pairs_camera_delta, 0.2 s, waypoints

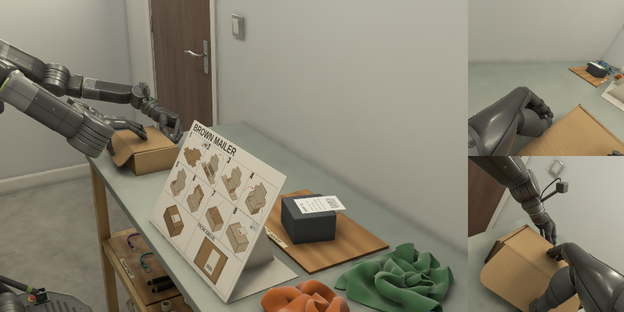R -359 -39 1836, 28 80 53, 80 -50 33, 96, tips 15 -9 123, 21 107 124, 4 107 124, -12 107 121, -28 105 102. L -214 -58 1897, 11 87 -48, -99 6 -12, 0, tips 14 -43 123, 22 -52 126, 4 -50 125, -13 -51 122, -28 -53 109. Base. Camera 1571, -1 -92 -39

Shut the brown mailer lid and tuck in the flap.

R: position x=-3 y=+8 z=+0 rotation rx=+0.0 ry=+0.1 rz=-0.3 thumb thumb_x=-1 thumb_y=-7 thumb_z=-3 index index_x=+0 index_y=+11 index_z=-6 middle middle_x=+0 middle_y=+12 middle_z=-6 ring ring_x=+0 ring_y=+10 ring_z=-5 little little_x=+1 little_y=+5 little_z=-4 | L: position x=+0 y=+1 z=+0 rotation rx=+0.0 ry=+0.0 rz=-0.1 grip=+1 thumb thumb_x=+0 thumb_y=-1 thumb_z=+0 index index_x=-1 index_y=+3 index_z=-1 middle middle_x=+1 middle_y=+1 middle_z=-1 ring ring_x=+0 ring_y=+0 ring_z=+0 little little_x=+0 little_y=+0 little_z=+0
